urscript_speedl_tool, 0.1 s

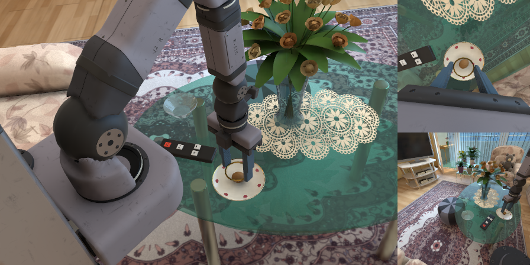R 6 776 613, 1 100 1, 70 0 -71, 62. Camera 1355, -9 72 69, 99 12 0

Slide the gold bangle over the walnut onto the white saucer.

speedl(in_tool([-0.001, 0.001, 0.070, 0.00, 0.00, 0.00]), a=5)
rq_move(137)
